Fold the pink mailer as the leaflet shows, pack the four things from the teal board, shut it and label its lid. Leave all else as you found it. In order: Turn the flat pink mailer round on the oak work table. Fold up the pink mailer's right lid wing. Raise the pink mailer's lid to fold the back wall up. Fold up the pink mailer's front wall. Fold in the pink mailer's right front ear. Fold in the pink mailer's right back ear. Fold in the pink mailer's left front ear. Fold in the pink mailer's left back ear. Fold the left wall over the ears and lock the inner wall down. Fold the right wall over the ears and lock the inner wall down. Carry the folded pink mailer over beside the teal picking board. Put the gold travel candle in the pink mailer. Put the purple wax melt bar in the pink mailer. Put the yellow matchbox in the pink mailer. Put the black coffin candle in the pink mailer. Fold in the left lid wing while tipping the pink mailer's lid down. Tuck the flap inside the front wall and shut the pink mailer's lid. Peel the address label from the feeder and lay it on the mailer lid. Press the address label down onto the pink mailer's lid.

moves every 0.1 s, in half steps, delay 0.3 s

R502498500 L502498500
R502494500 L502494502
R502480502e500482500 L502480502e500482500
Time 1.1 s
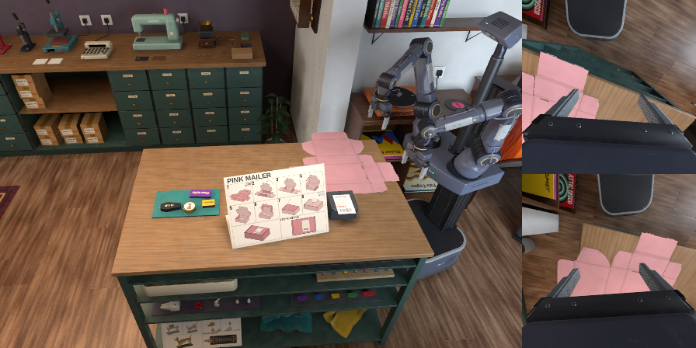C541 R649767653500600500538500408110e702690708 L676783577500600500538500408110e747691572

R502464502e500464500 L502464502e498464500
R502452502e500456500 L502450500e500456500
R502450500e500458500 L502448500e502458500
R502450500e500458500 L500450500e502458500
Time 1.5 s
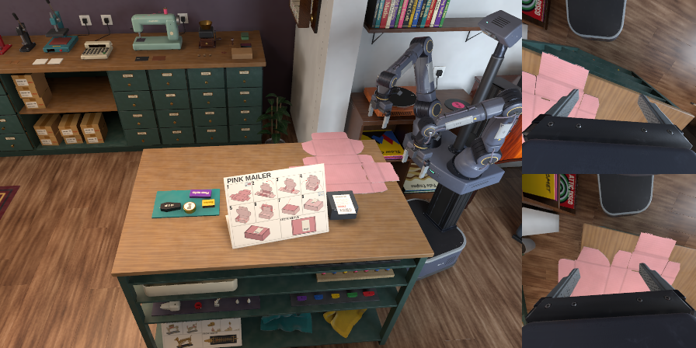C541 R649764653500600500538500408110e702689708 L677780577500600500538500408110e748689572

R502458500e500460500 L502458502e498460500
R502464502e498460498 L502464502e496462501
R502472502e496460499 L502474500e492462500
hold
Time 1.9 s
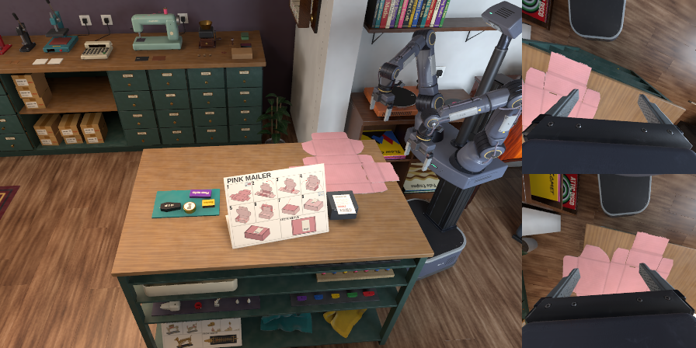C541 R649754653500600500538500408110e702679709 L676769577500600500538500408110e748680572

hold
hold
L502496502
hold
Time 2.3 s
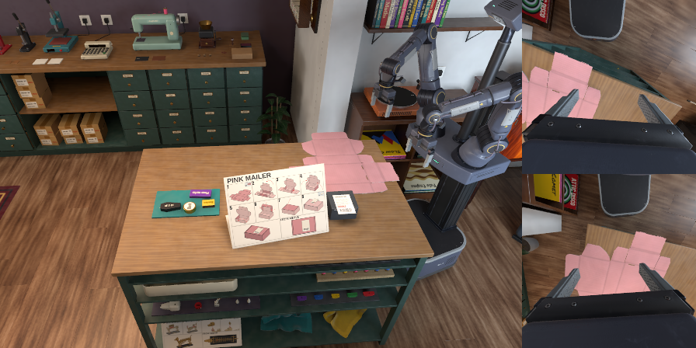C541 R649750653500600500538500408110e702672708 L676765577500600500538500408110e747672572

R502498500 B501501498
B505506488
B512513471
B519520453
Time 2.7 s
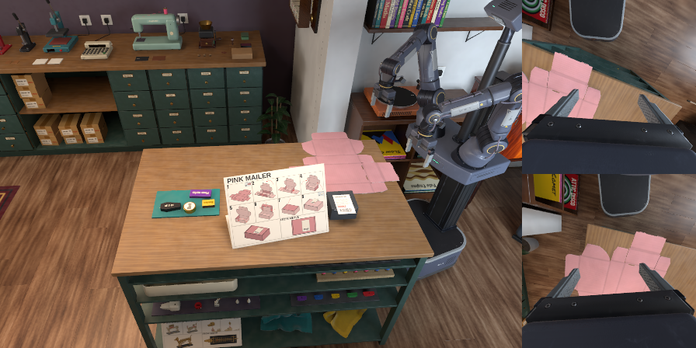C541 R649749653500600500538500408110e702672708 L676765577500600500538500408110e747673572

B524525441
B527527436
B526527439
B523524445
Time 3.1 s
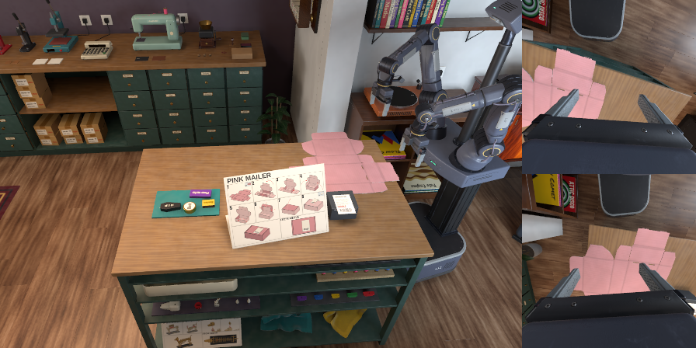C541 R647749657500600500528500404110e704672707 L666765578500600500529500404110e739673567

B517518458
B511511473
hold
hold
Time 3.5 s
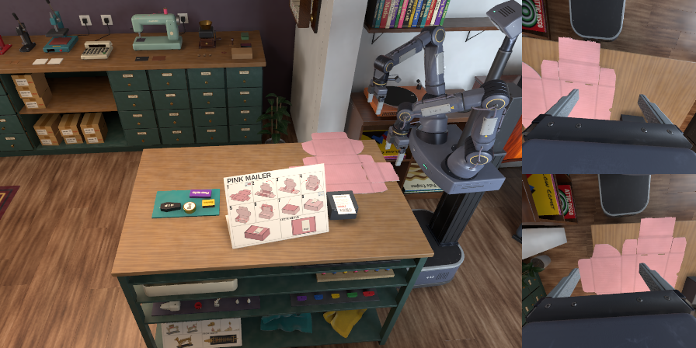C541 R644750662500600500511500401110e709672701 L649765581500600500512500401110e718673558

hold
hold
hold
hold
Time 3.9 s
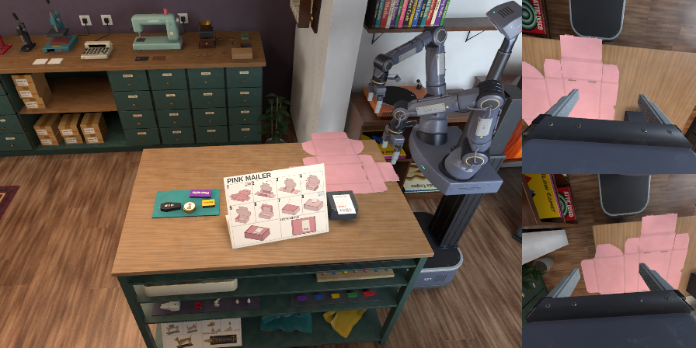C541 R644749664500600500508500400110e711672700 L647765583500600500508500400110e712673556

hold
L488492451500500512460
L474486401498502523460
L469482378499502527460
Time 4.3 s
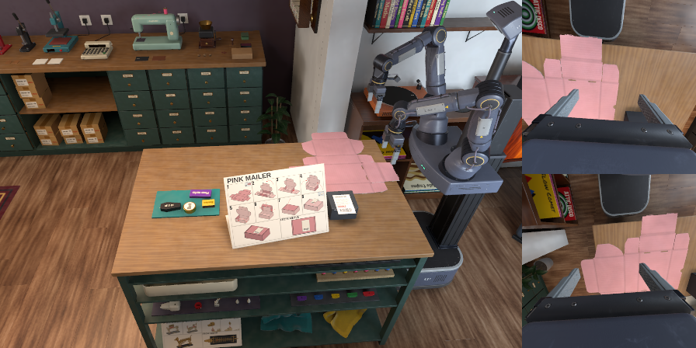C541 R643749664500600500508500400110e710672700 L646765583500600500509500400110e712673557

L470482380499502527500
L467482378497502527500
L469482384497502527460
L468482382497500527460
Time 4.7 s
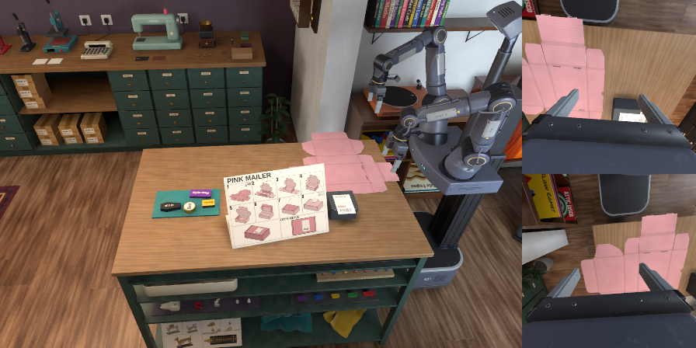C541 R643749663500600500508500400110e710672700 L641762563485599500507501400103e719672551

L468482380498500529460
L468486382498502529460
L468488380498502529462
L468492382497502527500
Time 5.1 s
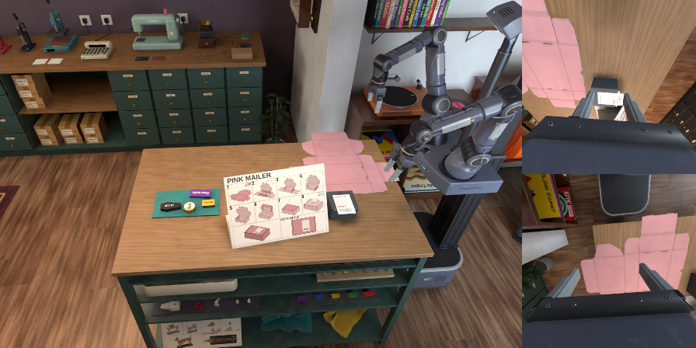C541 R643749663500600500508500400110e710672700 L633759537466594499506501400046e725673547

L467494384497502527500
L466496382497502527500
L469498384497502527500
L466500380497502527500
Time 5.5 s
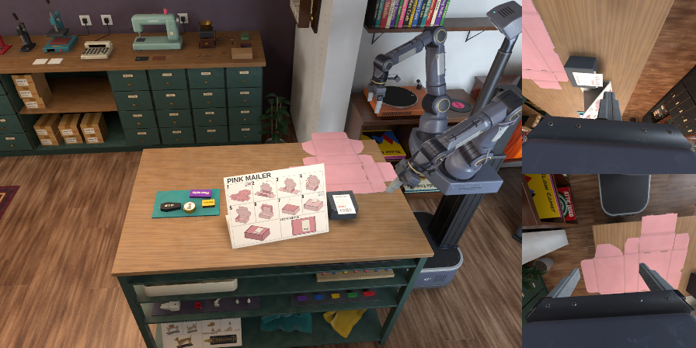C541 R643749663500600500508500400110e710672700 L626757511447585499504501400000e723675542

L464504383497502527500
L465504387497502527500
L467506384499502527500
L465506385499502527500
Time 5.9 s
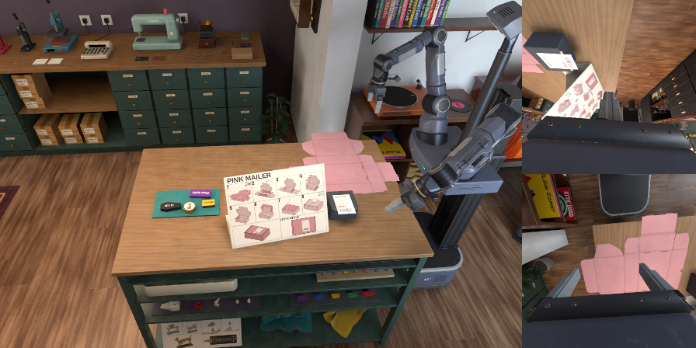C541 R643749663500600500508500400110e710672700 L618757486432573499503501400000e717682532

L467506394497502527500
L479502437
L494498479499500506500
hold
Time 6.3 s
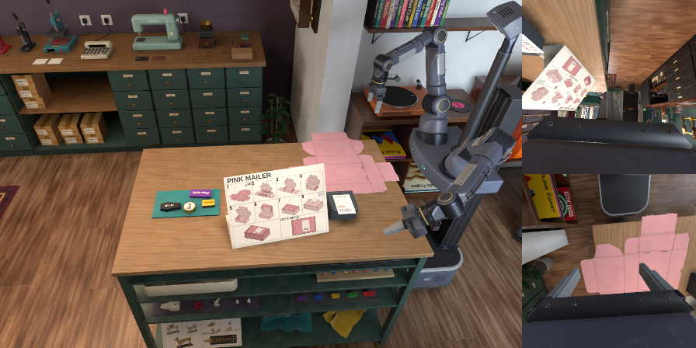C541 R643749663500600500508500400110e710672700 L611759460419559499502500400000e711697516

hold
hold
hold
L499498506
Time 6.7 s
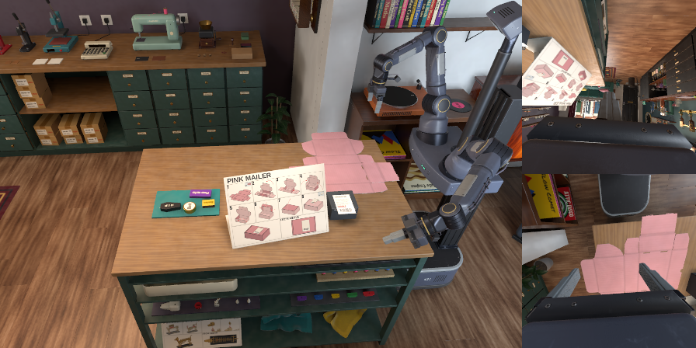C541 R643749663500600500508500400110e710672700 L609759454416555499501500400000e709705511

L500496508
hold
hold
hold
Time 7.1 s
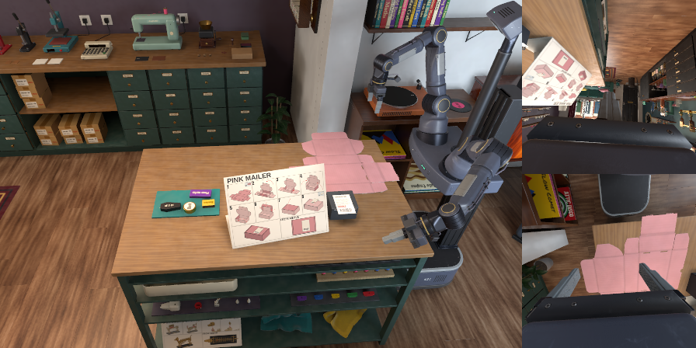C541 R643749663500600500508500400110e710672700 L609759455416555499501500400000e709705511

R496512491496500501460 L505500556502502498500
R492524479492500502460 L506504609505504495500
R489528478492500502460 L506502633505504493500
R489528476492500502460 L508506631505504493500
R488528472492500502460 L507508629507506493500
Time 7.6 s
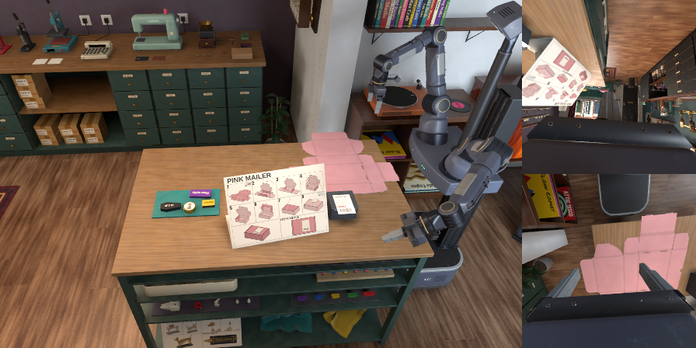C541 R643750662500600499508499400110e710672700 L609760459417555500501501400000e710702513

R488528472490500502460 L508508631507506493500
R489528474490500502460 L508506631507504493500
R489528476493500504460 L507506629507504493500
R489530474492498502469 L506506633507506493500
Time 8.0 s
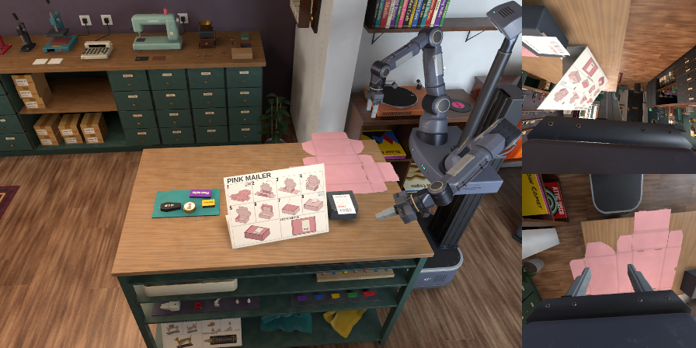C541 R640757656499600493508494401060e705673699 L610761487419559504498505400000e716690522

R489528474492498502500 L507508629505506493500
R489528474490500502500 L507508627505506493500
R489528474490500502500 L507506629507504493500
R489528474492500502500 L506506631507504493500
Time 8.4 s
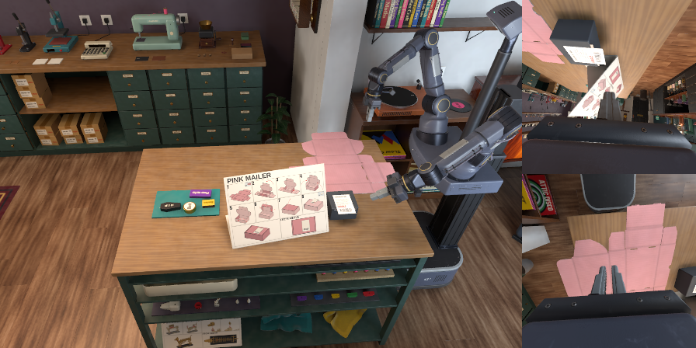C541 R637763650498599487509488401002e699675697 L611763515423563510495509401000e719683530

R489528474493500504500 L501508628505504493500
R489526474491500504500 L488514623505504493500
R489526474490500502500 L471520618507506493500
R489528474492500502500 L452526618507506495500
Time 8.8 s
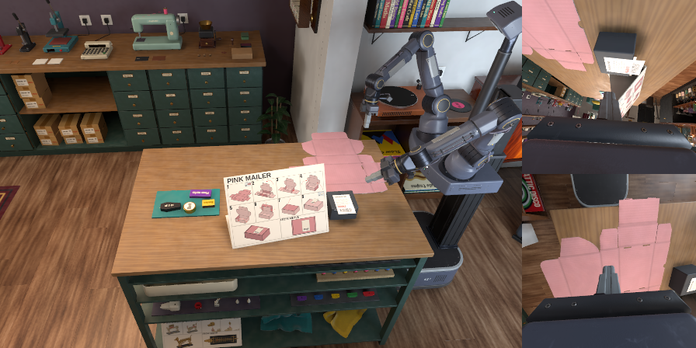C541 R634770644497598481509482402000e694677695 L612765542427566515493514401000e718678537

R489528474492500502500 L440528610505504495500
R489528474492500502500 L438528608505504495500
R489528474492500502500 L436528611505504495500
R491528473490500502500 L438528608505504495500
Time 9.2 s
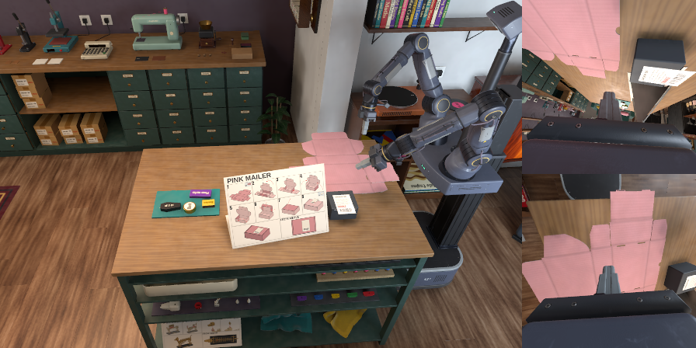C541 R631776638496597475510476404000e688679694 L606769568431569520490518402000e706678547

R490528471490500502500 L438528608505504495500e430536600
R489528474490500502500 L437528604505502495500e439542602
R489530474489498504500 L436528611505504495500
R492532479 L439528604505504495500
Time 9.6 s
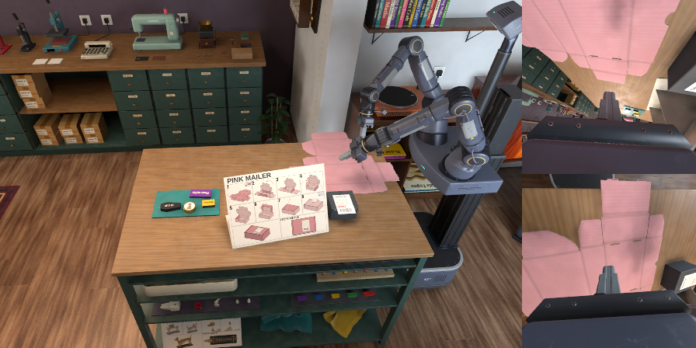C541 R628782633495595469510470405000e682683692 L592776591435572524488522403000e689683564

R494534481496500501500 L438530606505504495500
R495536485 L437532604505504495500
R496540491 L441536602505504495500
R499540494 L454562576503502495500
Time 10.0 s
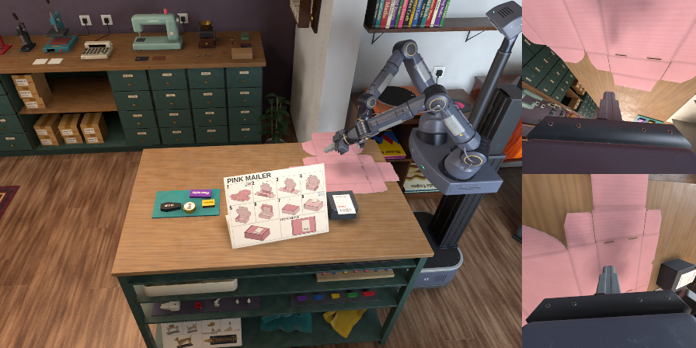C541 R626789627493593463512464407000e676687691 L578782614439573529487526404000e677693586

R504538497 L469582549
R504524497 L486562521502500500500
hold
hold
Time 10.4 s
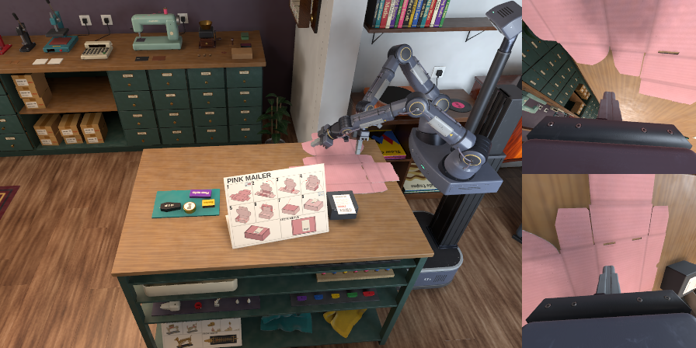C541 R625798625494592462511463408000e671692689 L566792635443575532486529405000e668712602

hold
hold
hold
L501500496
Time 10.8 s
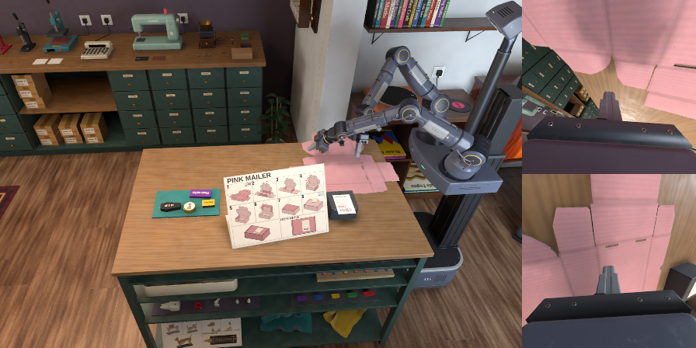C541 R625801625493592462511463408000e669693688 L564800638443575533486530406000e665719604

L503498493
L503498493
R504498499
hold
R502498500
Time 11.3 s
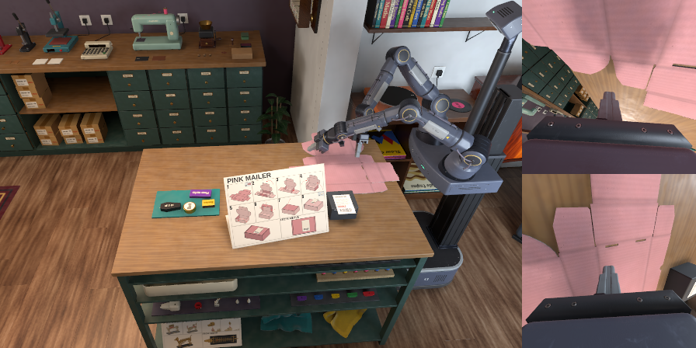C541 R625801625494592462511463408000e669693688 L564800638443575533486530406000e665719603

R502502500 L504502497
R500526498 L501526496
R500554498 L499554496
R500558498 L499558496
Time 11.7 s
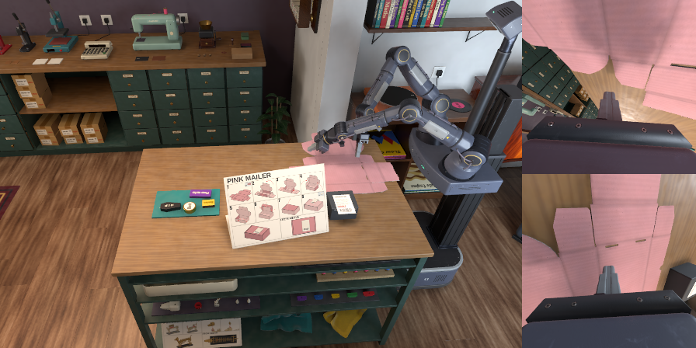C541 R625801625493592462511463408000e669693688 L564800637443575533486530406000e665718603

R500544500 L502544498
R502526500 L504524499
R504518499 L504516501
R504516499500500500500 L504516501
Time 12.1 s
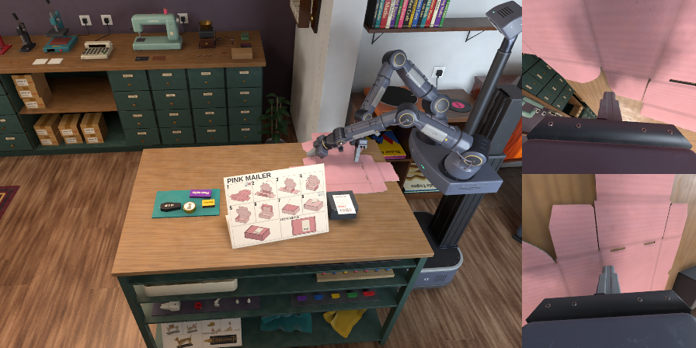C541 R625810625494592462511463408000e664698686 L563809637443575533486530406000e662724602

R504516501
R507516517 L507516496
R514516538 L514516489
R520516567 L524516479500500492500
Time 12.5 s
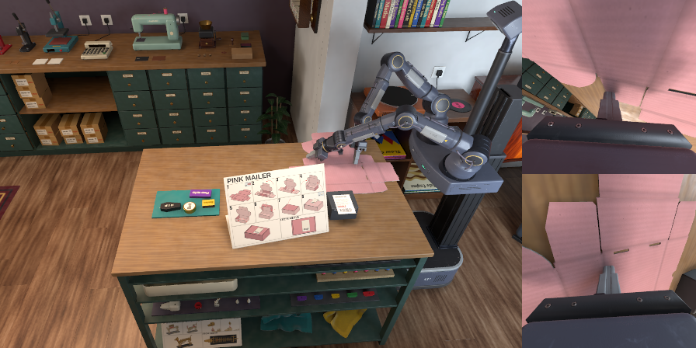C541 R624812625493592462511463408000e663700686 L563811637442574533486530406000e661726601

R522516587 L535518471499500484500
R517516595 L544520463499500474500
R511520598 L551522457500502467500
R501518596 L561522449500502459500
